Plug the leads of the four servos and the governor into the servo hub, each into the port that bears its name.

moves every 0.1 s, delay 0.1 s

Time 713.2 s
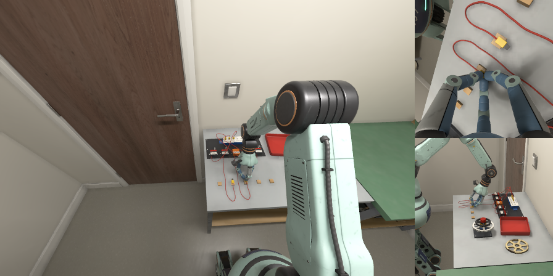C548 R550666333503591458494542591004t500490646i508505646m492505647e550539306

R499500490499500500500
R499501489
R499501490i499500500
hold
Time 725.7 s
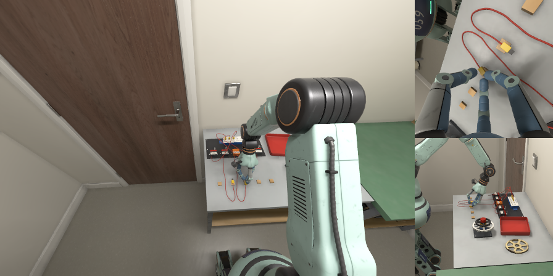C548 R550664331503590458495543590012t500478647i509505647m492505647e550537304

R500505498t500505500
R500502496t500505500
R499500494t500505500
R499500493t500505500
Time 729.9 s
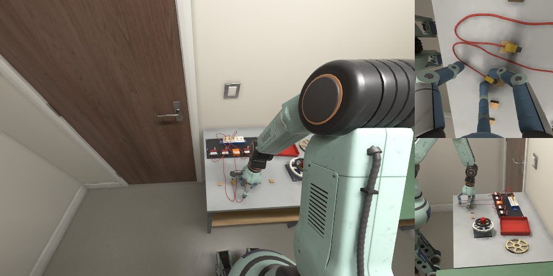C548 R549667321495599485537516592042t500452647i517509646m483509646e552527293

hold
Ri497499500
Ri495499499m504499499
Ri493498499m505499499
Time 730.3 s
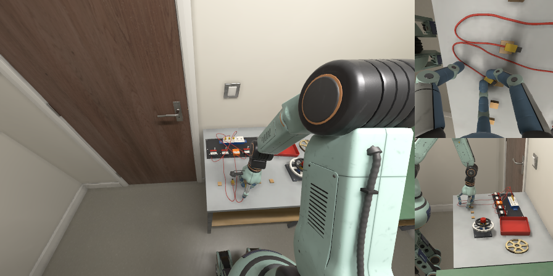C548 R549667321495599485537516592035t500452647i513506647m488506647e552527293

Ri491498498m507499498
Ri490498497m508498497
Ri489499495m510498496
Ri489500494m511498495
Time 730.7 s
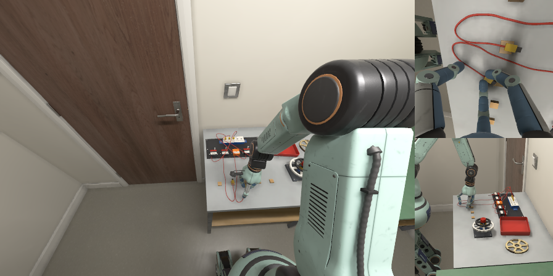C548 R549667321495599485537516592033t500452647i511505648m488506648e552527293

hold
hold
R500499499
R499498498
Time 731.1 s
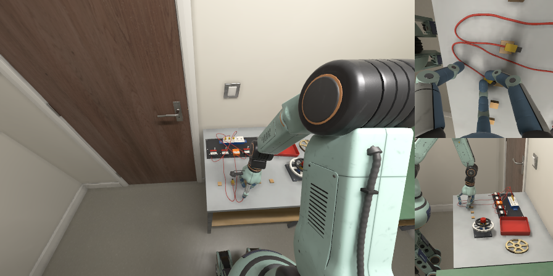C548 R549667321495599485537516592032t500452647i510505646m488506648e552527293

R496498499500502500500
R494498500500505500500i507502503m499500499
R494499501500506500500i511503505
R494499501500505500500i514504506m499499499
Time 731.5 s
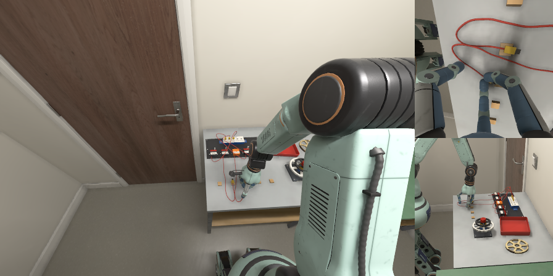C548 R547666321494599485540516590030t500452647i507505645m490506647e551526292

R497500503i507502503
R501501505i497499499
R503501505i493498497m500500501
R502500503i493498497
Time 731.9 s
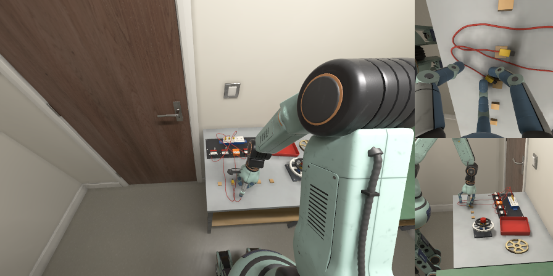C548 R546666322494599486544516588037t500452647i517508650m489505646e551526292

hold
hold
hold
hold
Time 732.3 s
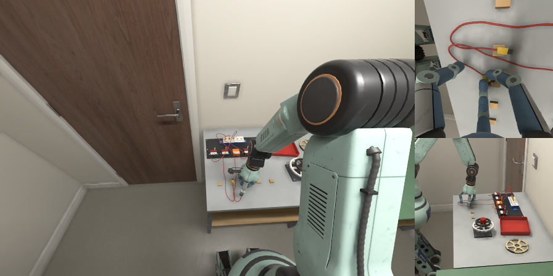C548 R547667323494599486544516588033t500452647i511506647m489505647e551526293

hold
hold
Ri506504500m494504500
hold
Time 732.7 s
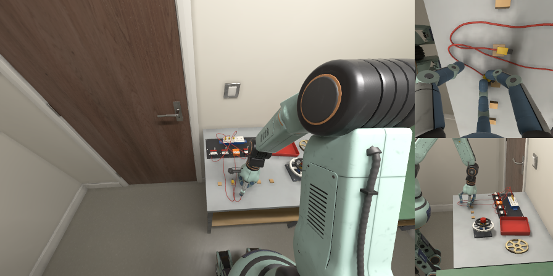C548 R547666323494599486544516588033t500452647i511506647m489505647e551526293

Ri505503500
Rm498502500
hold
hold
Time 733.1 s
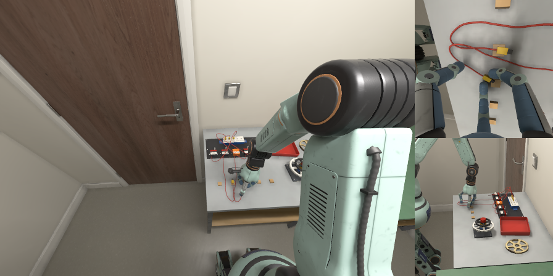C548 R547667323494599486544516589041t500452647i516509647m484509647e551526293

hold
hold
hold
hold
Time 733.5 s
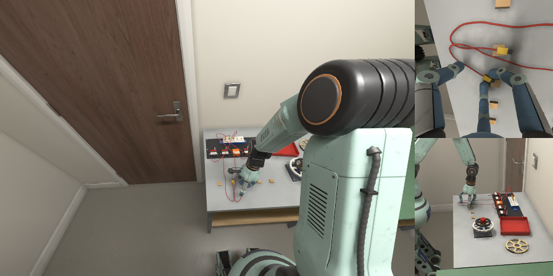C548 R547667323494599486544516588041t500452647i516509647m484509647e551526293

hold
hold
hold
hold
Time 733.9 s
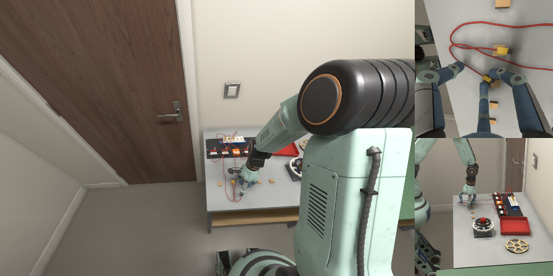C548 R547667323494599486544516588041t500452647i516509647m484509647e551526293

R499502497500498500500
R499504495500497500500
hold
R500501499
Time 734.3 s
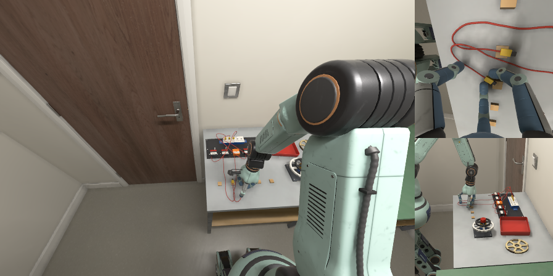C548 R547668321494599485541516590041t500452647i516509647m484509647e551527293

hold
hold
Ri494496500m506496500
hold
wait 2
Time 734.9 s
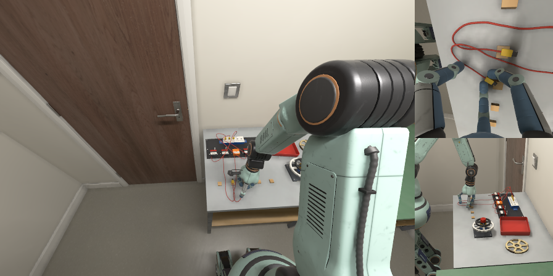C548 R547668321494599485541516590036t500452647i513507647m487507647e551527293

Ri495499499m505499499
Ri493499498m507499498
Ri492499497m508499497
Ri490499495m509499495
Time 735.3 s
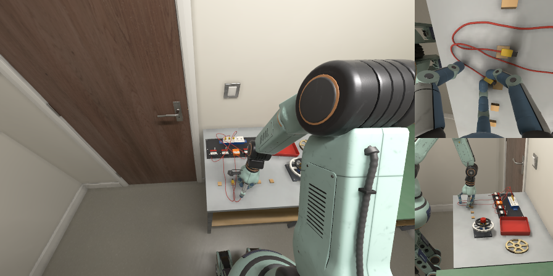C548 R547668321494599485541516590034t500452647i512506648m488506648e551527293

Ri489499494m510499494
Ri489499494m511500494
hold
hold
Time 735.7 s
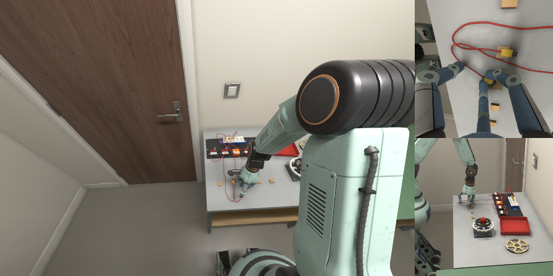C548 R547668321494599485541516590033t500452647i511505646m489506646e551527293

hold
R499498499
R500497500
hold
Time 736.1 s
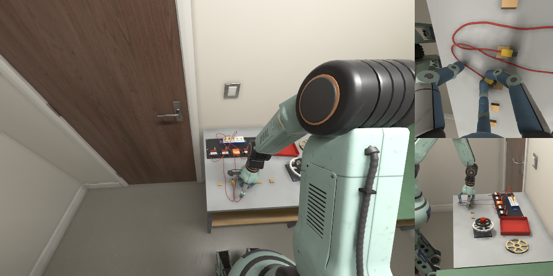C548 R546667321494599485541516590033t500452647i511506646m489506646e551527293

R500499500
hold
R500500500
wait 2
R500501499499500501500
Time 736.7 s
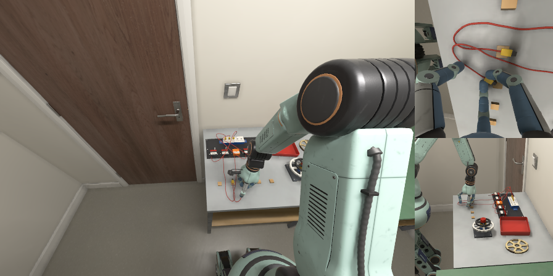C548 R546667321494599485541516590033t500452647i511506646m489506646e551526292

R500502498498499501500
R502501499497494502500
R503500499496489502500
R503500499495488502500
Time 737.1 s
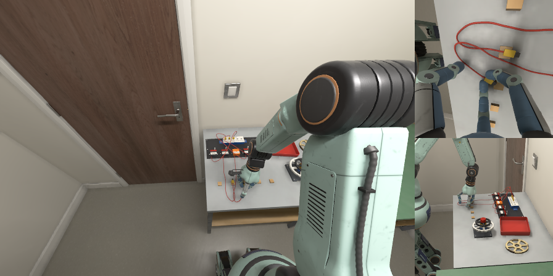C548 R547667321493598481536520591033t500452647i511506646m489506646e551527293

R503500499494488502500
R503500499493488501500
R503500499493488501500
R503500499492489501500
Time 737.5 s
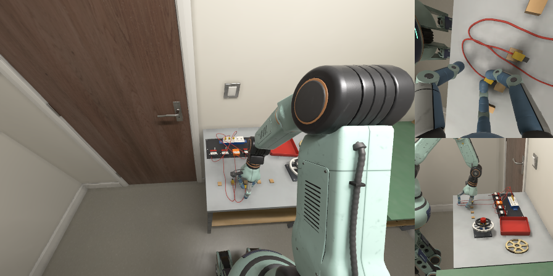C548 R548667320495596471518529594033t500452647i511506646m489506646e552530296

R503500500492489501500
R502500501492490501500
R501500501492492500500
R501500501492492500500
